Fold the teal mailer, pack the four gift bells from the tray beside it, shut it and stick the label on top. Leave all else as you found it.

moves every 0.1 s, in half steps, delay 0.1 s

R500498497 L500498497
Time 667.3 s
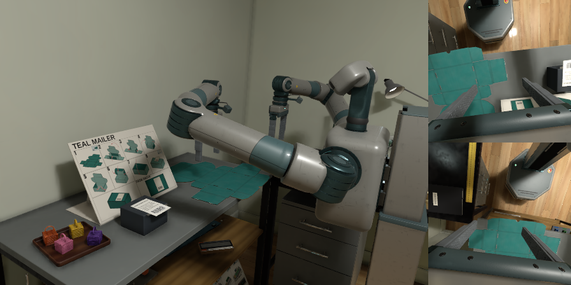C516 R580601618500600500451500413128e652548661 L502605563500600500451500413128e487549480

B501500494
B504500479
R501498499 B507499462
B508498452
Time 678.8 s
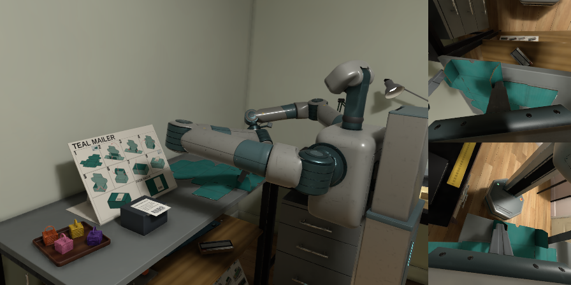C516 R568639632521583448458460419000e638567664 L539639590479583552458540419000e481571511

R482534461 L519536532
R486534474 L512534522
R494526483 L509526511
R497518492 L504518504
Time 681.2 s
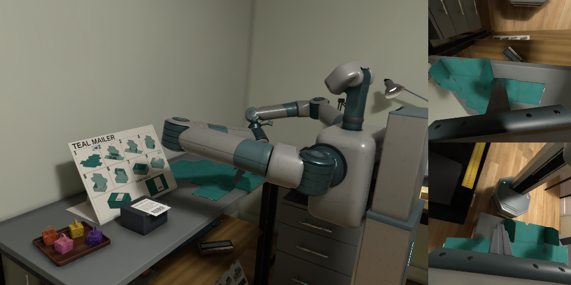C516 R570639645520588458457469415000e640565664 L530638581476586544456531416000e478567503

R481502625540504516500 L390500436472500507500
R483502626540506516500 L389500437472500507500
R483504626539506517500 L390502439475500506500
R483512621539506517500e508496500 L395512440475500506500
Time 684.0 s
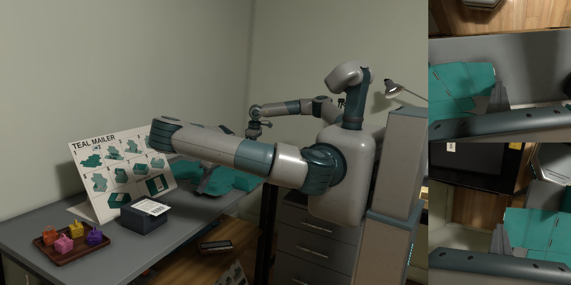C516 R561643683500600502453502412000e643562664 L495643564469594514454498411000e473562483

R485458472e486480495 L515458525
R485460469e484478493 L518458528e511472524
R485464467 L519462529
R485466467 L518464531
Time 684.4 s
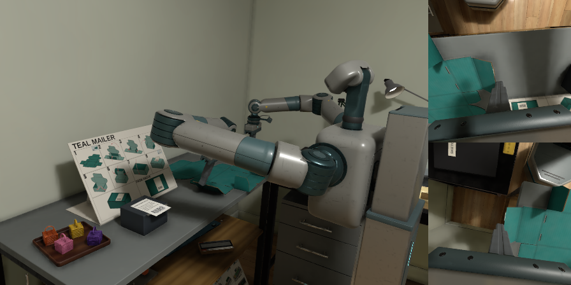C516 R559636679500600501453501412000e642559663 L497635567469594515454499411000e475558485

R483470465 L519470532
R485474469 L517474529
R494480486 L509482514
R502486507 L497486497
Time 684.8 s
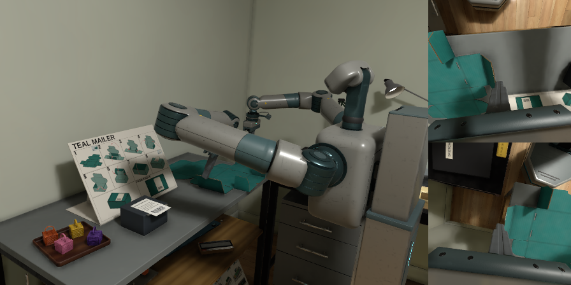C516 R556631674500600501454501411000e641556662 L500630573470594515454499411000e477554490

R488490530 L480490484
R463496545 L463490484
R429508543503500506500 L445498503
R408518531506500511500e422516490 L432508529
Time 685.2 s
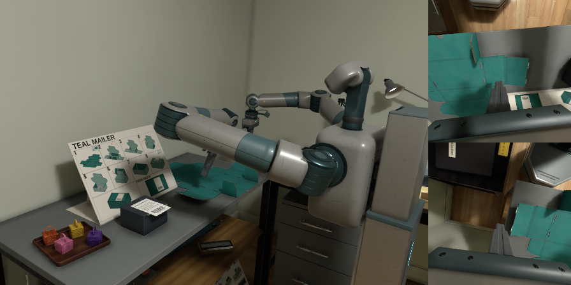C516 R554629678500600500454500411000e638556662 L497628572470594516453500411000e476553488

R410526514513500521500e456514494 L434520550501500501500
R422526498518500531500e493514502 L446528564503500506500
R440526488521500536500e526514508 L466536572505500510500
R450526480521500539500 L483544574507500512500
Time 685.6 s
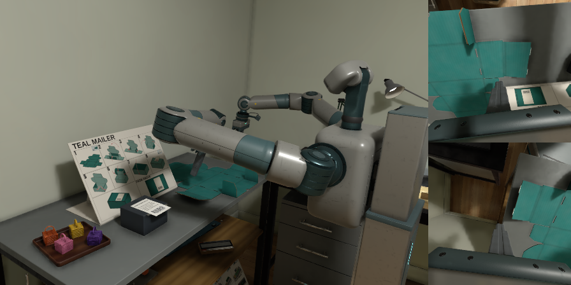C516 R538633682490599506453500411000e629558661 L485631579470594516454500411000e476557489

R455534480521500539500 L496556565506500511500
R458546477518500536500 L502564551506500508500
R471548481512500525500 L504558531
R484546485 L503542514
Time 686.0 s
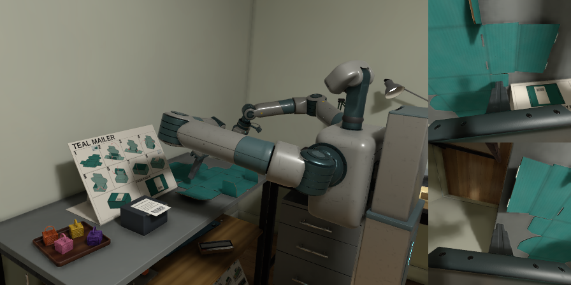C516 R530640679468593518453501412000e636562663 L483641591464591518454499411000e478563500

R494538489 L503532503
R498534490 L503528500
R497522489 L504522504
R495512490 L506512508
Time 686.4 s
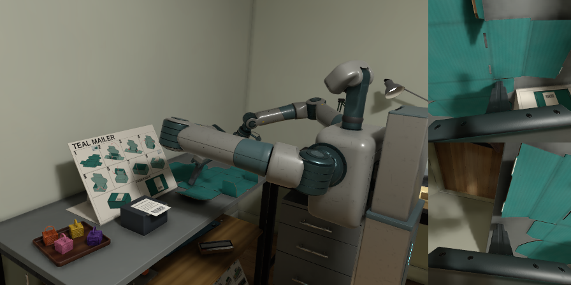C516 R528647677463591520453500412000e636566664 L484648593463591519454500411000e478568503

R494506486 L509510511
R491504483 L509510514
R489502479 L510510515
R488502478 L509510514
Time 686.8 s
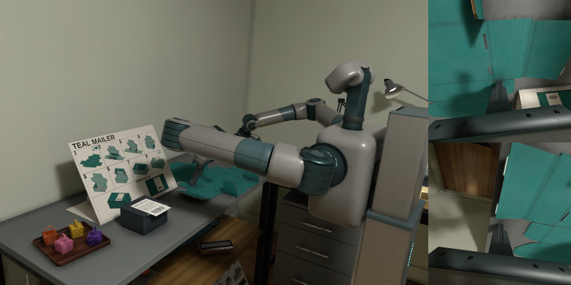C516 R527649676463590521453501412000e635567664 L485648595462591520454500411000e478568505

hold
hold
hold
hold
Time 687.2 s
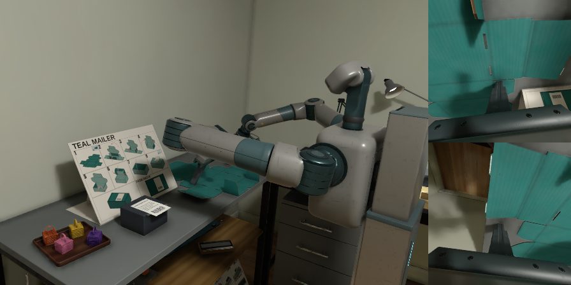C516 R526649674463591521453501412000e633566664 L486648597462591520454500411000e479568507

hold
R497494494 L500496497
R497484494 L494484492500502500500
R494466489499502501500 L474468475500504500500e489476465
R494452480501506501500 L450454456500508500500
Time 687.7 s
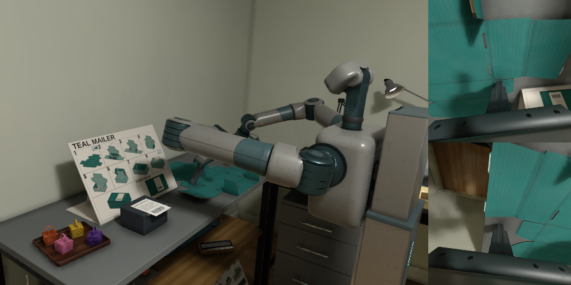C516 R526648673463591520453500412000e633566663 L485647596463591520453500412000e479568506

R486462465501510501500 L429462439500510500500
R479486455500512500500e463484490 L423482436500512500500
R480512465500510500500 L443512455
R488526481 L472532480
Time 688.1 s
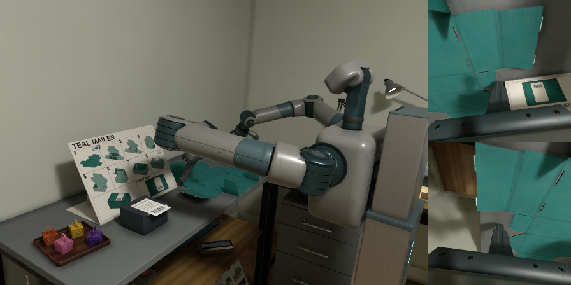C516 R523643668464590522448500414000e631563662 L473642587464591522448500415000e475564493

R497530492500502500500 L497540497500502500500
R500530494 L504532504
R498520493 L506522505
R495512490 L506512505
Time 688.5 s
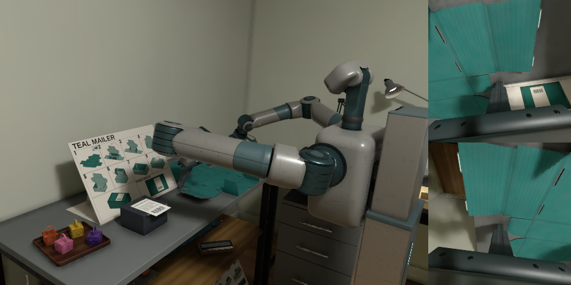C516 R522648666464591523447500415000e628564662 L472648586464591522447500415000e474568490

R493504488 L507506510
R490504482 L512506514
R487504479 L515506519
R488504481 L515504519
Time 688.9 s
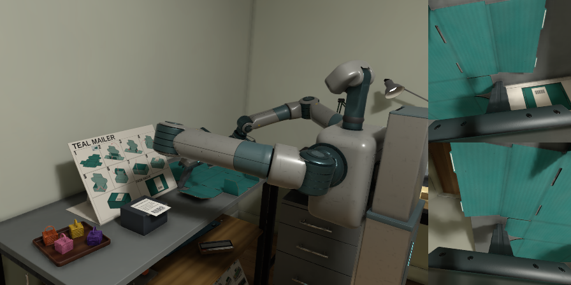C516 R521649665464590523447501415000e626565662 L472649587464591522447499415000e474569492

R491504486 L512504517
hold
hold
hold
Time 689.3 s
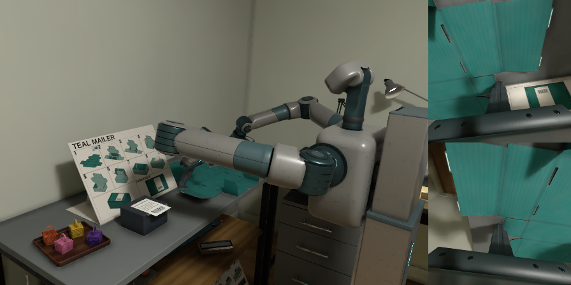C516 R520649663465590524446501416000e625564661 L473649588463591521447499415000e475568495

R495498490 L506500508
R495492490 L507494507
R494488489 L507488507
R494482489 L507484507
R500484489 L513484507
R505488494 L520488511504500498500
